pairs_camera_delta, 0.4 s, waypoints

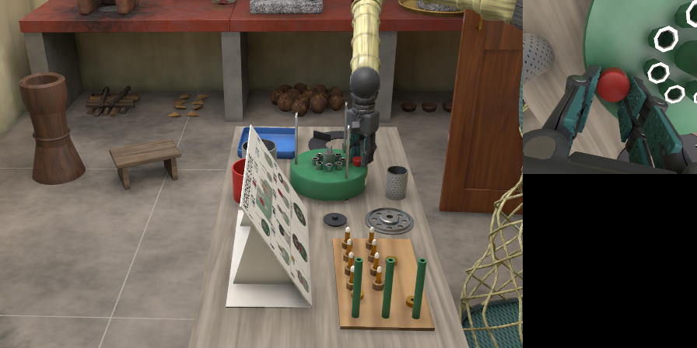R 293 -52 1914, 2 88 47, -76 -29 58, 33. Camera 943, -2 -88 -47

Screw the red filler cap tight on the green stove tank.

position x=+5 y=+5 z=-8 rotation rx=+1.0 ry=+40.2 rz=+21.1 grip=-33
